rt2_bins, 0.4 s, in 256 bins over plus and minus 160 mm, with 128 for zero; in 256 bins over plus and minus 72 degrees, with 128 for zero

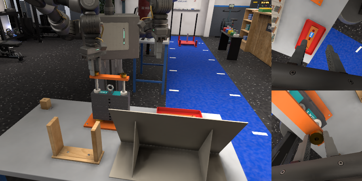R 498 -112 277, 0 0 -100, 66 -75 0, 28. L 523 173 354, 0 0 -100, -99 11 0, 43. Base. Camera 1349 -107 591, -88 19 -44, 21 98 1

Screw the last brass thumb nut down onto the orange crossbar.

0 128 128 128 128 128 105 255 128 128 128 128 128 128 156 128 128 128
